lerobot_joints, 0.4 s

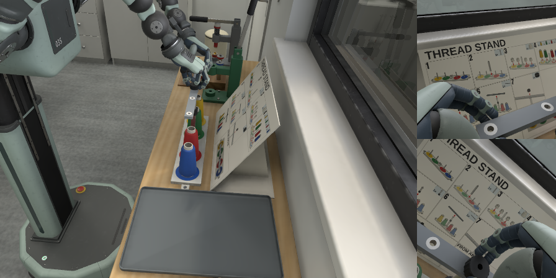R joints 139 -3 44 113 40 7 32, 495 0 1007, 2 17 -99, 99 -16 0, 24, tips 12 22 104, 21 58 105, 6 59 105, -8 34 50. L joints 129 51 24 120 -4 8 -19, 498 135 991, -1 -71 -70, -100 1 1, 22, tips 12 -22 104, 20 -57 105, 6 -57 105, -8 -34 55. Torso joints 755. Base. Camera 559 -787 1430, -1 78 -62, 100 6 7
{"right_j1.pos": 139.0, "right_j2.pos": -3.4, "right_j3.pos": 43.5, "right_j4.pos": 112.6, "right_j5.pos": 39.8, "right_j6.pos": 6.6, "right_j7.pos": 31.8, "right_grip.pos": 30, "right_thumb_x.pos": 12.4, "right_thumb_y.pos": 22.0, "right_thumb_z.pos": 104.0, "right_index_x.pos": 20.8, "right_index_y.pos": 58.4, "right_index_z.pos": 105.3, "right_middle_x.pos": 5.5, "right_middle_y.pos": 59.2, "right_middle_z.pos": 104.7, "right_ring_x.pos": -8.1, "right_ring_y.pos": 33.7, "right_ring_z.pos": 50.1, "left_j1.pos": 129.1, "left_j2.pos": 50.6, "left_j3.pos": 24.1, "left_j4.pos": 120.3, "left_j5.pos": -4.2, "left_j6.pos": 8.2, "left_j7.pos": -18.8, "left_grip.pos": 27, "left_thumb_x.pos": 12.2, "left_thumb_y.pos": -22.5, "left_thumb_z.pos": 104.3, "left_index_x.pos": 20.0, "left_index_y.pos": -56.8, "left_index_z.pos": 104.9, "left_middle_x.pos": 5.8, "left_middle_y.pos": -56.5, "left_middle_z.pos": 105.0, "left_ring_x.pos": -8.3, "left_ring_y.pos": -33.9, "left_ring_z.pos": 55.1, "t1.pos": 754.5, "forward.pos": 0.0, "left.pos": 0.0, "turn_left.pos": 0.0}

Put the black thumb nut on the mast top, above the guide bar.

{"right_j1.pos": 133.8, "right_j2.pos": 13.0, "right_j3.pos": 34.8, "right_j4.pos": 107.5, "right_j5.pos": 7.1, "right_j6.pos": -5.2, "right_j7.pos": -30.3, "right_grip.pos": 47, "right_thumb_x.pos": 12.4, "right_thumb_y.pos": 14.9, "right_thumb_z.pos": 104.0, "right_index_x.pos": 19.8, "right_index_y.pos": 64.4, "right_index_z.pos": 105.3, "right_middle_x.pos": 5.5, "right_middle_y.pos": 66.6, "right_middle_z.pos": 104.7, "right_ring_x.pos": -8.1, "right_ring_y.pos": 33.7, "right_ring_z.pos": 54.1, "left_j1.pos": 129.2, "left_j2.pos": 50.9, "left_j3.pos": 23.9, "left_j4.pos": 120.2, "left_j5.pos": -4.3, "left_j6.pos": 8.0, "left_j7.pos": -19.0, "left_grip.pos": 27, "left_thumb_x.pos": 12.0, "left_thumb_y.pos": -22.6, "left_thumb_z.pos": 104.2, "left_index_x.pos": 19.9, "left_index_y.pos": -56.2, "left_index_z.pos": 105.7, "left_middle_x.pos": 5.8, "left_middle_y.pos": -56.5, "left_middle_z.pos": 105.1, "left_ring_x.pos": -8.3, "left_ring_y.pos": -34.0, "left_ring_z.pos": 55.7, "t1.pos": 754.5, "forward.pos": 0.0, "left.pos": 0.0, "turn_left.pos": 0.0}
